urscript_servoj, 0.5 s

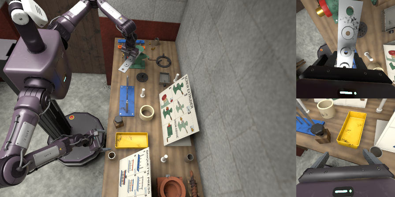R joints -5 99 -62 135 21 -21 -115, 350 -269 77, 65 27 -71, 37 -93 0, 110. L joints 122 50 -124 103 -77 17 21, 481 275 223, 0 0 -100, 88 -47 0, 54. Torso joints 760. Base. Camera 467 -654 1162, 12 54 -83, 99 -4 12
servoj([-0.0788, 1.7345, -1.0768, 2.3649, 0.3743, -0.3670, -2.0014]) # right
rq_move(0) # right
servoj([2.1318, 0.8766, -2.1671, 1.8030, -1.3469, 0.3014, 0.3615]) # left
rq_move(130) # left
set_torso([0.760])
set_base([0.000, 0.000, 0.0000])

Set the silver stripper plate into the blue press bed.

servoj([-0.0793, 1.7348, -1.0777, 2.3649, 0.3761, -0.3661, -2.0022]) # right
servoj([2.0687, 0.5799, -2.0586, 1.8215, -1.2732, 0.3478, 0.9870]) # left
rq_move(154) # left
set_base([0.000, 0.000, -0.0001])
